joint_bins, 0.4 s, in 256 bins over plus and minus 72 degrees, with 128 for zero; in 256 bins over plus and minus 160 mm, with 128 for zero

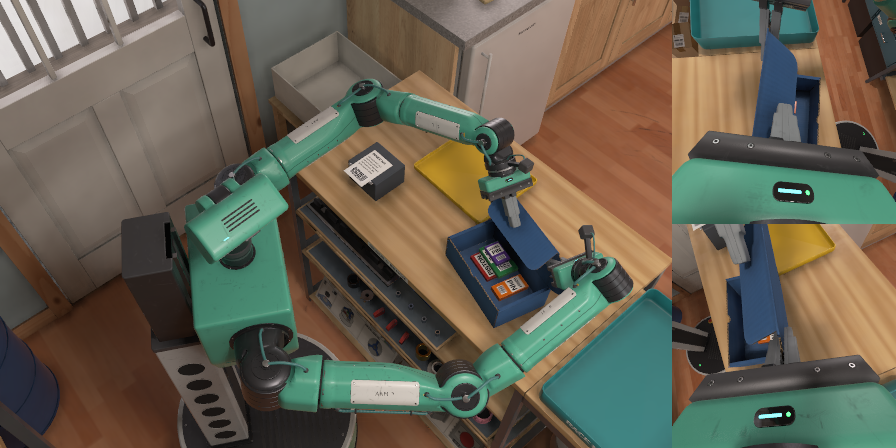R joints 84 16 -47 47 -80 101 -66, 757 -91 1037, -15 69 -71, 98 20 -1, 3. L joints 99 27 -80 78 -67 69 -27, 695 13 1077, 14 -64 -76, -98 -19 -1, 0. Torso joints 511. Base. Camera 171 -842 2404, 7 58 -81, 98 -19 -5

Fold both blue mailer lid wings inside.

128 128 128 129 128 128 128 0 132 128 130 127 130 132 130 0 128 128 128 128
